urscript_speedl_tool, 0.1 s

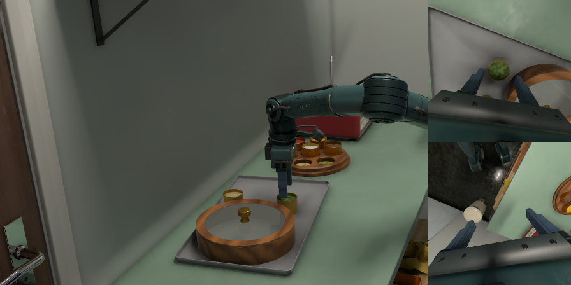R 659 415 1700, 0 100 0, -97 0 -22, 110. L 127 631 1381, 0 100 0, -25 0 -97, 66. Base. Camera 705, -3 34 94, 100 8 0

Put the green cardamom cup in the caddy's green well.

speedl(in_tool([0.000, 0.000, 0.000, 0.00, 0.00, 0.00]), a=5) # right
rq_move(0) # right
speedl(in_tool([-0.001, -0.011, 0.059, 0.00, 0.00, 0.00]), a=5) # left
rq_move(102) # left
set_base([0.000, 0.000, 0.00])
